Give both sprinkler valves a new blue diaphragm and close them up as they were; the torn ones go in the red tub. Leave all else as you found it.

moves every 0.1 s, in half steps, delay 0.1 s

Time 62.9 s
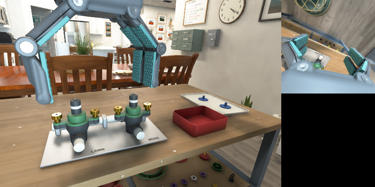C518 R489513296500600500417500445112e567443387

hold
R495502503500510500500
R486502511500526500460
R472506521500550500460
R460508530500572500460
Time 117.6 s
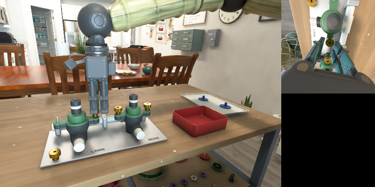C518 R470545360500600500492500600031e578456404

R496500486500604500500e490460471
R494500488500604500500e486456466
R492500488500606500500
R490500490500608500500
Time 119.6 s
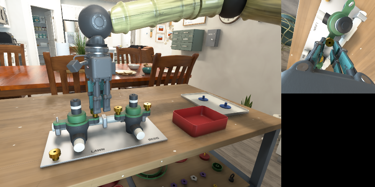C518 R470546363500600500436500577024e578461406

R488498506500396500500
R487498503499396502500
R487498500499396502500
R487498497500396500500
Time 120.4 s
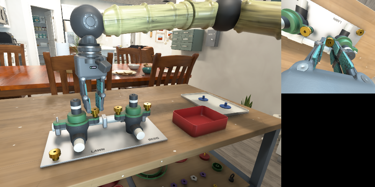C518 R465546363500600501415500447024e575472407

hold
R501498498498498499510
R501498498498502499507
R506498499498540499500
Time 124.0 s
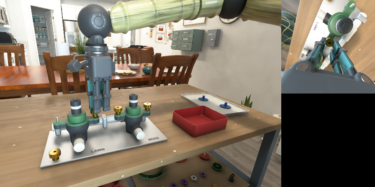C518 R470545363500600500433500574023e578462406

R489500504500396500500
R487500503500396500500
R487500500499396502500
R487500497499396502500
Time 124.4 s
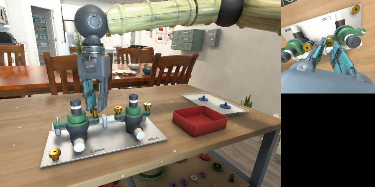C518 R467545364500600500400500506023e577468408

R487500494500396500510
R492500494500422500508
R497500495499460502500
R503500500499514502500
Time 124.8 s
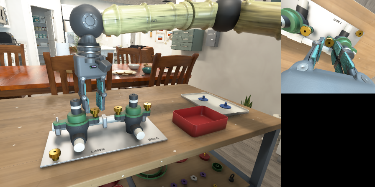C518 R465545363500600500416500445031e575473407

R509498505500566500500
R512496504500596500500
R512496502500604500500
R513498500500604500500
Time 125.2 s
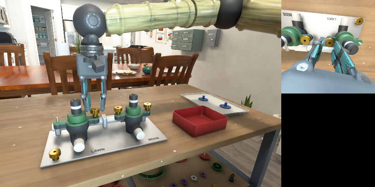C518 R466545364500600500400500492031e576470408

R514500496500604500500
R512498494500604500500
R510500490500604500500
R509500489501602498500
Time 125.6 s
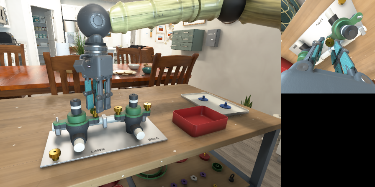C518 R469545363500600500423500564031e578464407

R507500488498604499500
R504498488500604500500
R503498490500604500500
R499500486500602500500
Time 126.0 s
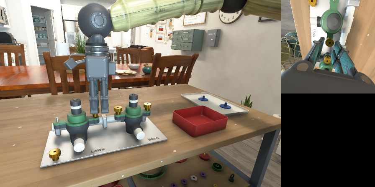C518 R471545360500600500490500600031e578457404

R497500485500604500500
R494500488500606500500
R493498489500608500500
R492500491500608500500e485458462
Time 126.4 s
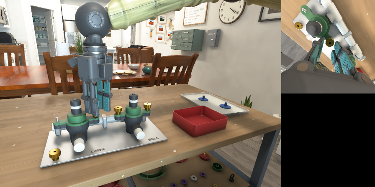C518 R470545358500600500563500577031e576450399

R489502491500608500500e483458458
R489502494500588500488
R494500498500550500500
R502500501500498500500
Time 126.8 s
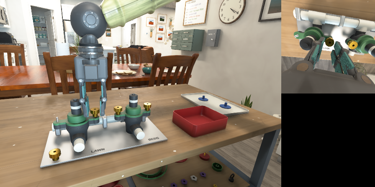C518 R467545356500600500598500519027e573441391

R507500503500440500500
R512500507500404500500
R511500509500392500500
R508500512500390500500
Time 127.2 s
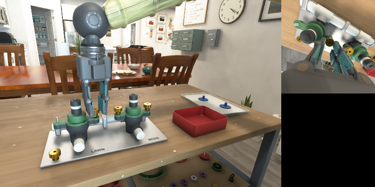C518 R469545357500600500579500561024e574445395

R506500512500394500500
R506500512500396500500
R503500513500396500500
R500500513500396500500
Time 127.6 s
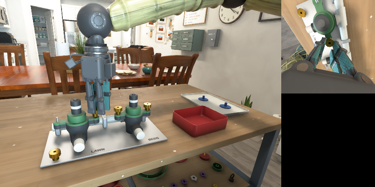C518 R470545360500600500512500599023e577454402

R498500512500396500500
R494500511500396500500
R492500509500396500500
R491500508500396500500
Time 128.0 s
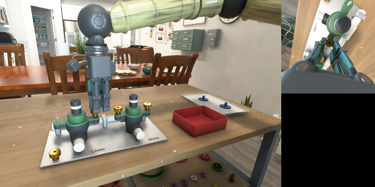C518 R470545362500600500439500579023e578461406

R489500507500398500500
R487500503500396500500
R487500500500396500500
R488500498499396502500
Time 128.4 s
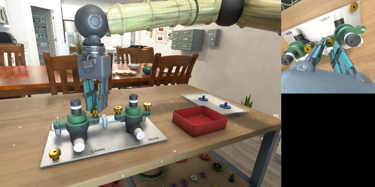C518 R467545364500600500401500514023e577468407

R488500496499396502500
R489500494499408502500
R495500496500448500500
hold
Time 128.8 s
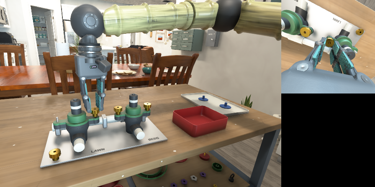C518 R465545363500600500415500447023e575473407

hold
R501500498500496500510
R501500498500500500508
R504498501500540500500
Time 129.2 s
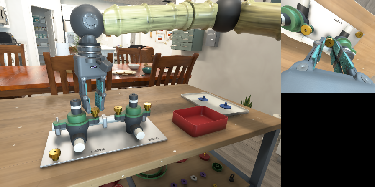C518 R465545363500600500417500444034e575473407

R509496505500582500500
R513496503500600500500
R513496500500602500500
R513500497500604500500
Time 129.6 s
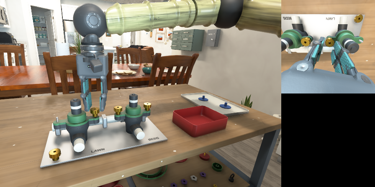C518 R467545364500600500400500500031e577470408

R511500496500604500500
R512498494500604500500
R510498490500604500500
R509498489500604500500
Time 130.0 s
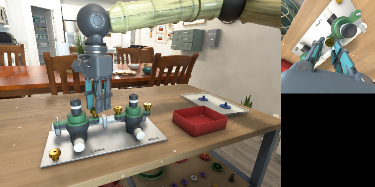C518 R469545363500600500429500570031e578464407

R506502487500602500500
R503500487500602500500
R503500487500604500500
R499498489500604500500
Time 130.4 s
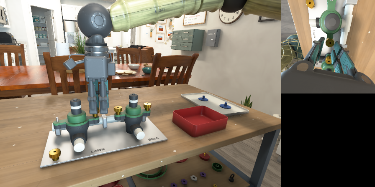C518 R470545360500600500498500600031e578457404

R496500486500604500500
R493500487500606500500
R492500488500608500500
R491500492500608500500
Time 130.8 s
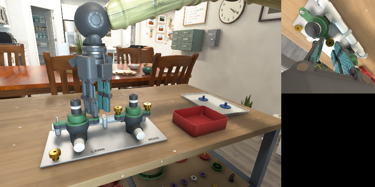C518 R469545357500600500569500572031e575449398

R489502494500606500488
R490502497500576500500
hold
R504500501500472500500
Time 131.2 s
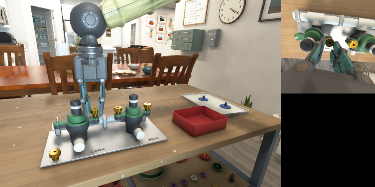C518 R467545356500600500599500517025e573442392

R510500503500422500500
R512498507500398500500
R511498509500390500500
R510498510498392499500
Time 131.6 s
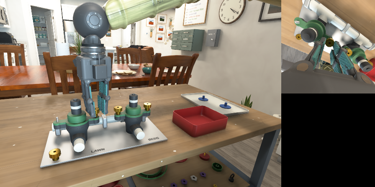C518 R469545357500600500574500567025e575447396

R507498511498394499500e511534527
R504498511500396500500
R501498511500396500500
R498498512499396502500
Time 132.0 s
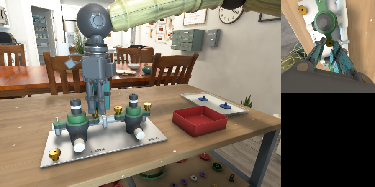C518 R471545360500600500504500600025e577454402

R496498512499396502500
R494498511500396500500
R491498508500396500500
R489498507499396502500
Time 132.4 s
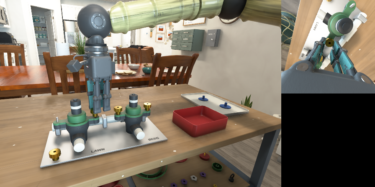C518 R470545363500600500433500574025e578462406

R489498504499396502500
R487498503500394500500
R487498500500396500500
R487498497499396502500
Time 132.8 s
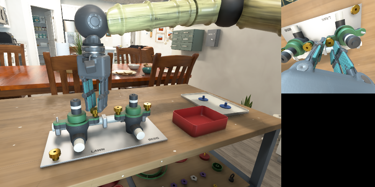C518 R467545364500600500400500506025e577468408

R488498496499396502510
R492498494499420502506
R495500496500462500500
R502500501500514500500
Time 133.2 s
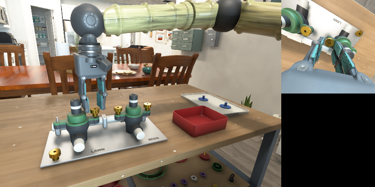C518 R465545363500600500416500445031e575473408

R507498503500566500500
R513496503500596500500
R514498501500604500500
R514500499500604500500
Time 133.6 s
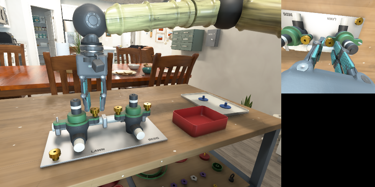C518 R466545364500600500400500492031e576470408

R514500496500604500500
R511498493500604500500
R509500492500604500500
R509500489500604500500
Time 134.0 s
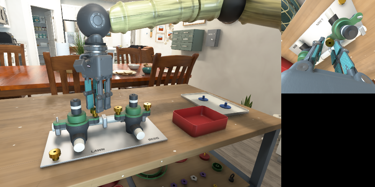C518 R469545363500600500423500564031e578464407

R509498489500602500500
R504498488500602500500
R502500488500604500500
R499500486500606500500
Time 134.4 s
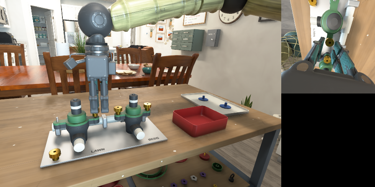C518 R470545360500600500489500599031e578457405

R499498486500604500500
R496498486500604500500
R492500488500608500500
R489500491500608500500
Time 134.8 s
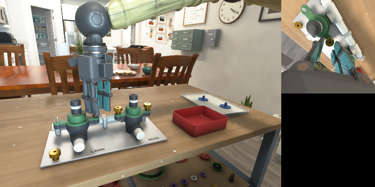C518 R470545357500600500563500578031e576450399

R488502493500608500500
R491502495500590500488
R494502498500550500500
R500500500500496500500
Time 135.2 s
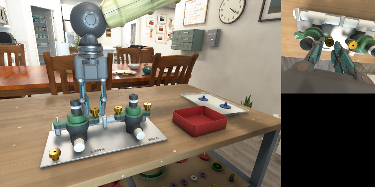C518 R467545356500600500598500518028e573443392

R507500503500440500500
R512498507499404502500
R511498509500392500500
R510498510500392500500
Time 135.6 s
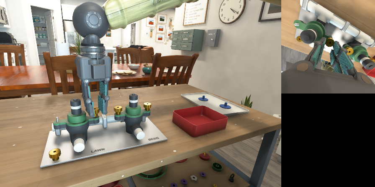C518 R469545357500600500579500562025e574446396

R506498512500394500500
R503498513500396500500
R500498513500396500500
R498496512500396500500
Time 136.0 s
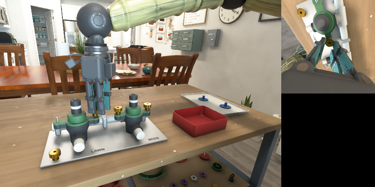C518 R471545360500600500512500599025e577454402

R496496512499396502500
R494496511499396502500
R492496509499396502500
R489500507500398500500
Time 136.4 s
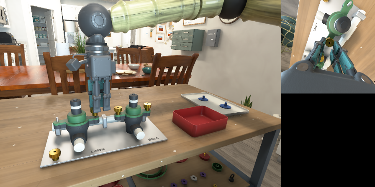C518 R470545362500600500439500579025e578462407

R488502506500400500500
R487498503500400500500
R489498501500398500500
R487498500500396500500
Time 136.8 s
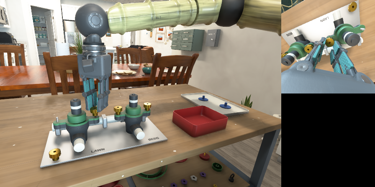C518 R467545364500600500401500516025e577468408

R487500497500396500500
R488500496500406500500
R493498497500444500500
R498498499500480500500
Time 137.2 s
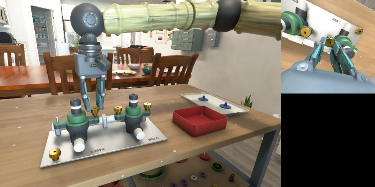C518 R465544363500600500414500448025e575473407

hold
hold
R501488498
R501476498500504500500
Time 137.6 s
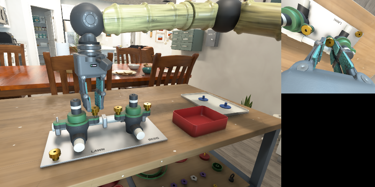C518 R465544363500600500416500445025e575473407

R508476493500522500500
R513486487500544500500
R519500479500566500500
R525508472500582500500
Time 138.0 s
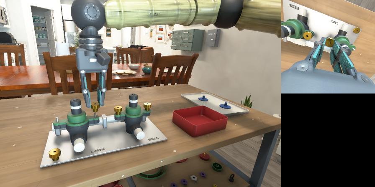C518 R467540361500600500406500466025e576470407

R528514469500588500500
R528514466498590499500
R527518463498592499500
R527522463500590500500
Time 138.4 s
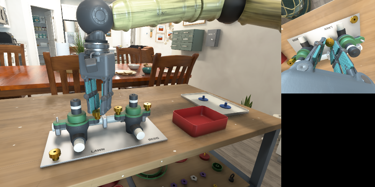C518 R473544354500600500405500531025e578465407

R525534463500584500500
R521550468498572499500
R511566480498546499500
R503574493500520500500
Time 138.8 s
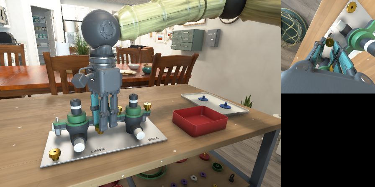C518 R477553347500600500436500577025e577462406

R501560498
R501538498
R501518498
hold
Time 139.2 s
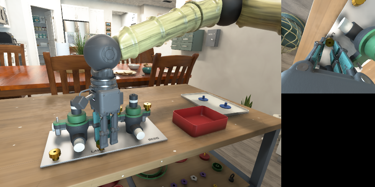C518 R478564347500600500440500580025e575468405

hold
R500500500500500500511
hold
hold
hold
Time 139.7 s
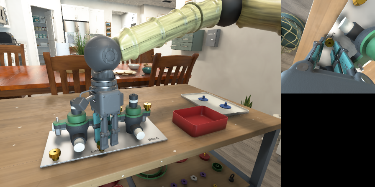C518 R478564347500600500440500580036e575468406

R500488500
R500470500
R500444500500500500506
R500420500
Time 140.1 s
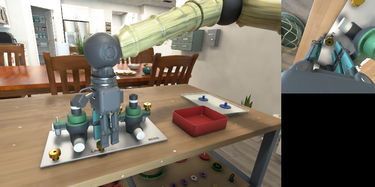C518 R478561347500600500440500580036e575466406

R495402503500502500500
R485398506500506500500
R467406512500512500500
R442424520501518498500
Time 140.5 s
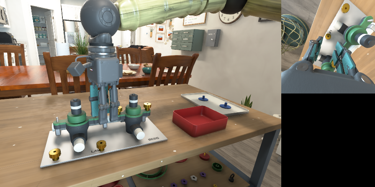C518 R476542347500600500442500581042e578457404

R425442526501524498500
R418462529500526500500
R430480526500522500500
R452498518500516500500
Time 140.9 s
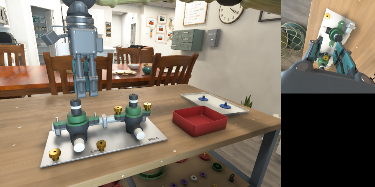C518 R462529353500600500455500590042e571453397

R472514509502510501500
R489528504
R500526500
R501514498
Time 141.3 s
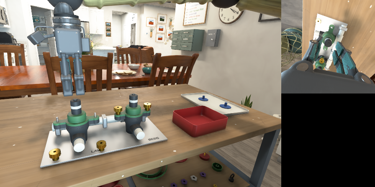C518 R455530355501600500463500593042e567456394

hold
hold
hold
hold
